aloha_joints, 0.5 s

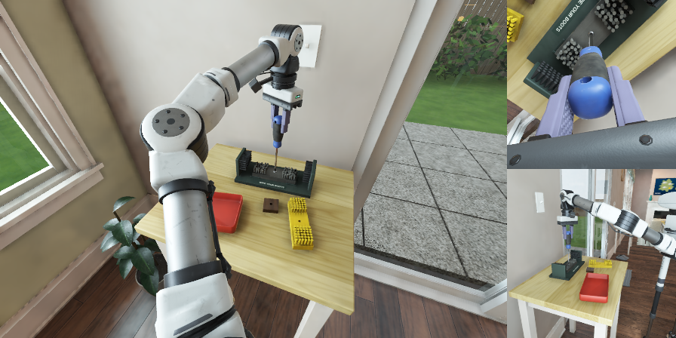R joints -11 115 85 62 70 104 10, 791 -240 213, 1 -1 -100, 91 42 0, 32. Torso joints 499. Base. Head -14 38. Camera 253 -21 503, 76 -19 -62, -25 -97 0
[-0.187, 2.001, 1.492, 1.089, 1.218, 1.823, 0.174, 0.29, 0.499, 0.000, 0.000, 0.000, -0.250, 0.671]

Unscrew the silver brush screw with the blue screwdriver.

[-0.197, 2.063, 1.598, 1.098, 1.119, 1.756, -0.988, 0.20, 0.499, 0.000, 0.000, 0.000, -0.248, 0.671]
